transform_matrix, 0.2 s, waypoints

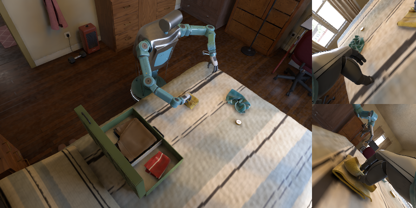R 642 -110 40, 8 52 -85, -1 85 52, 9, tips 15 29 124, 23 52 126, 4 53 126. L 566 273 146, -4 1 -100, -99 14 4, 54, tips 15 -12 125, 21 -81 125, 4 -81 126. Base. Camera 1229 -1147 1409, -42 45 -79, 66 75 7
right matrix: -0.997 -0.013 0.075 0.642 0.029 0.853 0.521 -0.110 -0.071 0.522 -0.850 0.040; gripper: 0.009; thumb: 0.015 0.029 0.124; index: 0.023 0.052 0.126; middle: 0.004 0.053 0.126
left matrix: -0.144 -0.989 -0.042 0.566 -0.990 0.144 0.005 0.273 0.001 0.042 -0.999 0.146; gripper: 0.054; thumb: 0.015 -0.012 0.125; index: 0.021 -0.081 0.125; middle: 0.004 -0.081 0.126
base: 0.000 0.000 0.000

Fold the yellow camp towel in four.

right matrix: -0.997 -0.013 0.077 0.641 0.028 0.860 0.509 -0.113 -0.073 0.510 -0.857 0.040; gripper: 0.037; thumb: 0.015 0.021 0.124; index: 0.021 0.073 0.125; middle: 0.004 0.074 0.126
